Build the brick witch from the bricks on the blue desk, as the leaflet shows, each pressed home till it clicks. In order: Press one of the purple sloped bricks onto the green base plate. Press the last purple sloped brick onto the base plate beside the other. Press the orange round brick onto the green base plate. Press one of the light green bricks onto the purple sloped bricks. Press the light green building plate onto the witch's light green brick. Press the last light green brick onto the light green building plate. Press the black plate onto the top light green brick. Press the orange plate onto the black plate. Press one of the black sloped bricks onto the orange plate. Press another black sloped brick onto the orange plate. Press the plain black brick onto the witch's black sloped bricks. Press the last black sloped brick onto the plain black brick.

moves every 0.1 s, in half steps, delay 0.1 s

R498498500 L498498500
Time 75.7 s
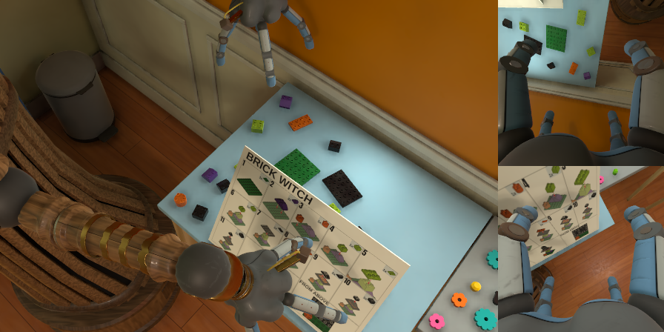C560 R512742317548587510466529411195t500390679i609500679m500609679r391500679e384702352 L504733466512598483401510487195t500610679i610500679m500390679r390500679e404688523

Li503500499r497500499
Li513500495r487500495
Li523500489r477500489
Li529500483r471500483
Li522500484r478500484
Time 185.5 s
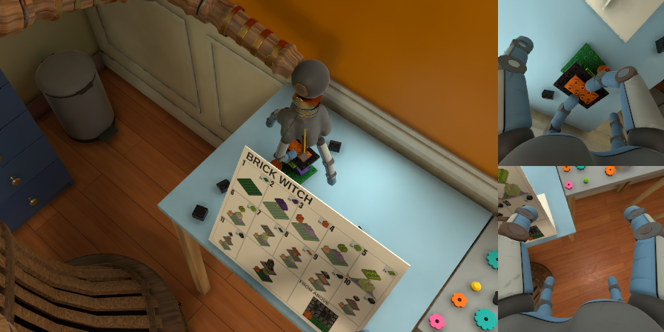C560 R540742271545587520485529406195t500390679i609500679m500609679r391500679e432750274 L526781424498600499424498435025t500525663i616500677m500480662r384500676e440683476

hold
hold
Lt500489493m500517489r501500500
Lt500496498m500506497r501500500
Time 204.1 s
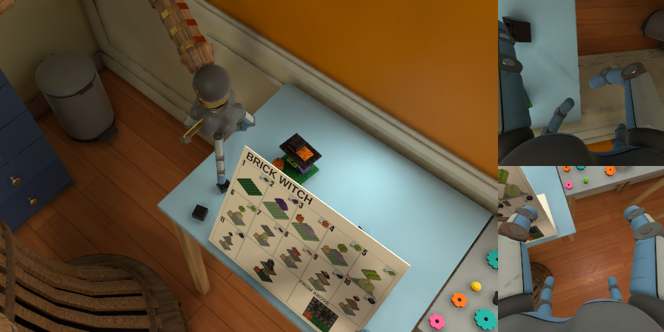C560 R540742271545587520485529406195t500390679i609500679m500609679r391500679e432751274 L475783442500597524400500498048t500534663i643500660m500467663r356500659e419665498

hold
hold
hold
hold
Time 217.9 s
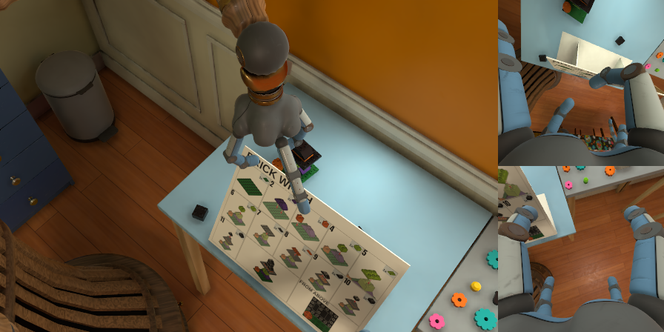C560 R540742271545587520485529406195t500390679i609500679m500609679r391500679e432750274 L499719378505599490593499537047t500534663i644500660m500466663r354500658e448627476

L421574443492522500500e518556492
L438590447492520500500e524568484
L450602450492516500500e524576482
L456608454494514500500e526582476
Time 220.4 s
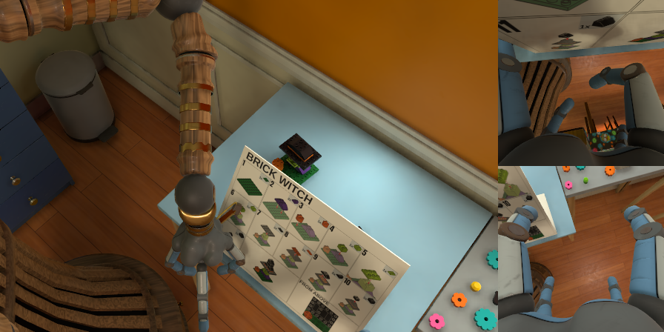C560 R540742271545587520485529406195t500390679i609500679m500609679r391500679e432751274 L467792347500597476600500502048t500534663i644500660m500466663r354500658e457680458

L480498518
L474498526
L472500526
L472500524
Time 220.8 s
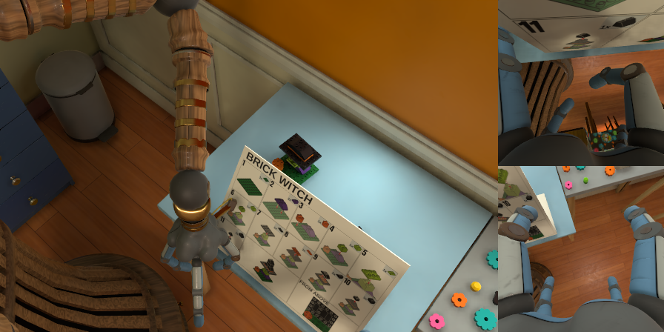C560 R540742271545587520485529406195t500390679i609500679m500609679r391500679e432751274 L463792351500597476600500502048t500534663i644500660m500466663r354500658e454680462

L478498520
L486498512
L494494504
L500486498
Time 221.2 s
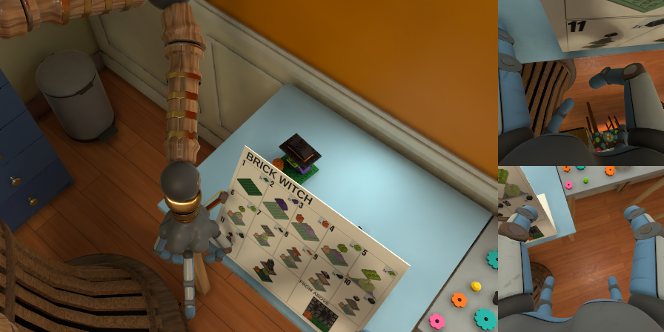C560 R540742271545587520485529406195t500390679i609500679m500609679r391500679e432751274 L459792354500597475600500502048t500534663i644500660m500466663r354500658e452680465

L502476496
L500468498
L496468504
L490472512
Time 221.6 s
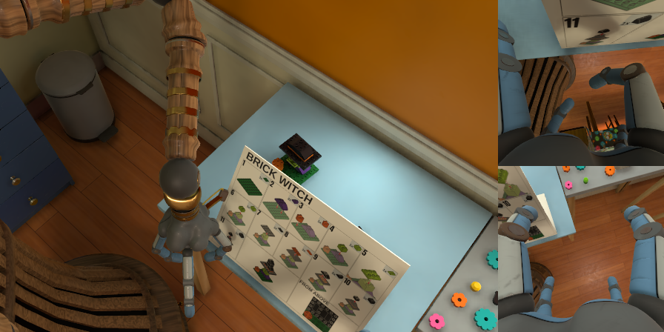C560 R540742271545587520485529406195t500390679i609500679m500609679r391500679e432751274 L460787354500597476600500502048t500534663i644500660m500466663r354500658e453676466

L470478532502504500500
L450484554504508500500
L437490573508516500500
L433496583514524500500
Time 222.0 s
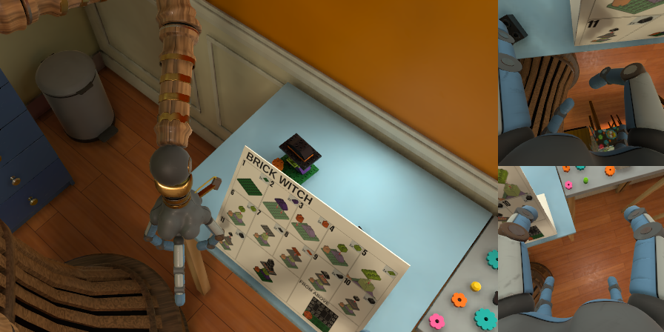C560 R540742271545587520485529406195t500390679i609500679m500609679r391500679e432751274 L454783361500597477600500499048t500534663i644500660m500466663r354500658e450672471

L451498590518530498500
L479500596520534498500
L517502594520534496500
L547508586520532496500
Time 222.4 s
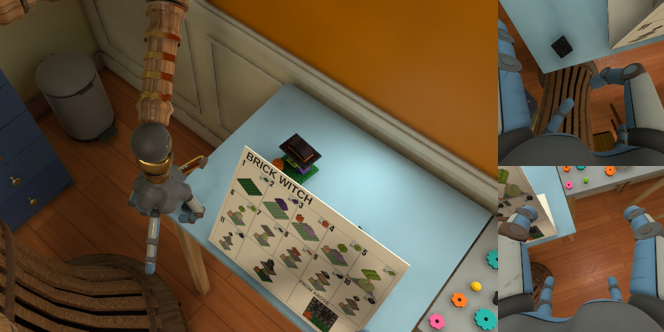C560 R540742271545587520485529406195t500390679i609500679m500609679r391500679e432751274 L444782380498599489597499478048t500534663i644500660m500466663r354500658e447659477

L547530562514522498500e502490498
L532550536508514498500e490542504
L514548518e492546502
L502534506e490542502
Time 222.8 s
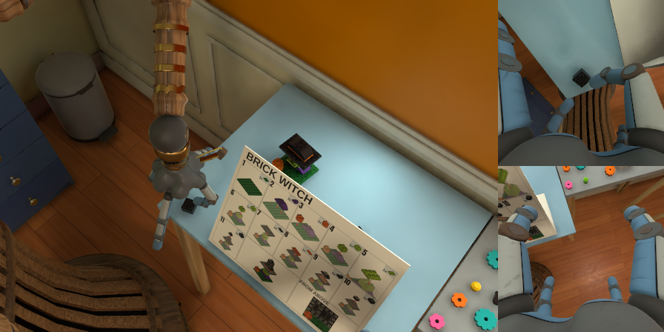C560 R540742271545587520485529406195t500390679i609500679m500609679r391500679e432751274 L453789395499600499592500460048t500534663i644500660m500466663r354500658e447655478

L498518500e490530504
Le494514502
hold
hold
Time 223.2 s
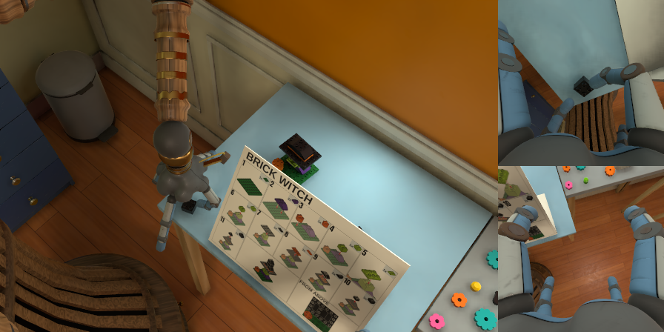C560 R540742271545587520485529406195t500390679i609500679m500609679r391500679e432750274 L454794395500600499592500460048t500534663i644500660m500466663r354500658e445661479

L498508494502498500500t500498500i502500498m500503500
L498516490t500496500m500505500
L498520494t500496500m500505500
L498518498m500505500
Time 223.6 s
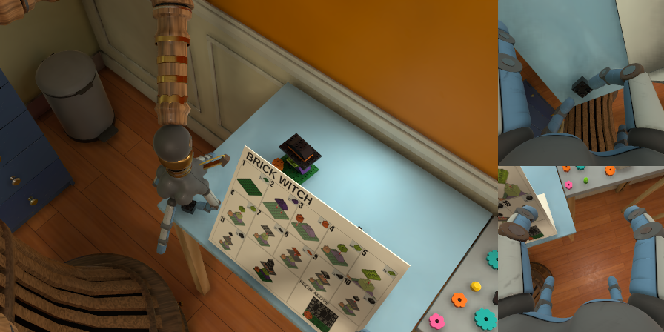C560 R540742271545587520485529406195t500390679i609500679m500609679r391500679e432750274 L454796394500600500592500461041t500531663i643500661m500470663r354500658e446664477

L498512498t500498500m500505500
Lt500494500m500505500
L500500500t500495500m500505500
Lt500495500m500505500
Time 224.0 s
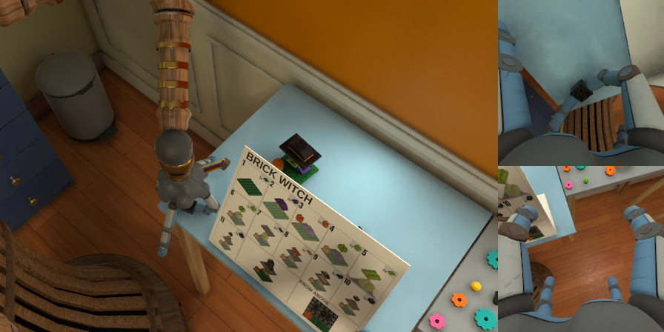C560 R540742271545587520485529406195t500390679i609500679m500609679r391500679e432750274 L454798394500600500592500461031t500526663i642500661m500475663r354500658e446666477

L498500500t500500499m500501499
L498498500t500494496i502500499m500510493r503500503
L498488500t500488491i498500502m500519485r508500506
L498476504t500484488i494500505m500524481
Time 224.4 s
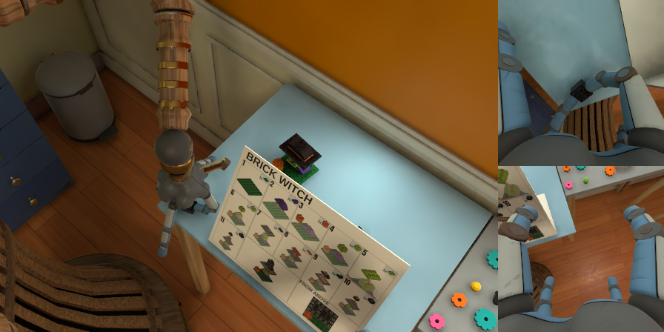C560 R540742271545587520485529406195t500390679i609500679m500609679r391500679e432750274 L454798394500600500592500461026t500524662i643500661m500478662r356500659e446665477

L496464522500498500500i492500506m500523483r508500506
L494458546500494500500i492500506r508500506
L495466582500490500500t500485490i492500505r508500505
L493478608500486500500i492500505r508500505
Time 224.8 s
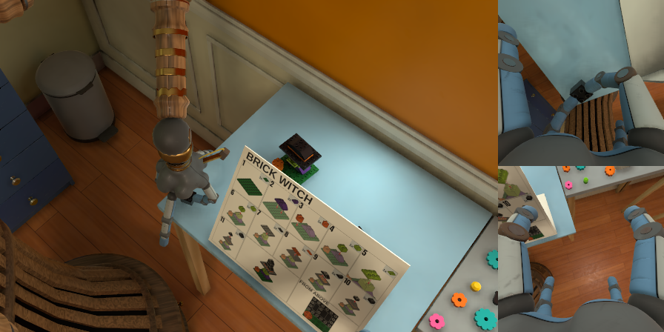C560 R540742271545587520485529406195t500390679i609500679m500609679r391500679e432750274 L453790401500600500593500463025t500523661i634500667m500478662r367500667e440655485

L493484620498478500500i492500505m500524482r508500505
L495482622498472500500i492500505r508500505
L509478620500468500500i493500504r509500505
L531474610502466500500r508500504e434456537
